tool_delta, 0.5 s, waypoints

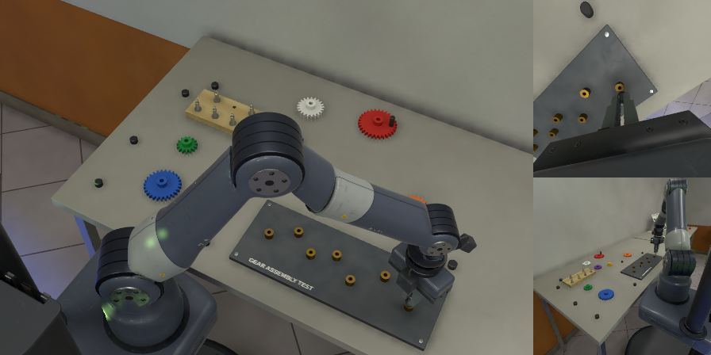R 275 1105 593, 1 100 0, 62 -1 -78, 9. Base. Camera 1177, 0 78 62, 100 0 0

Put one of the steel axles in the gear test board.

R508498509500500500492 B500500500
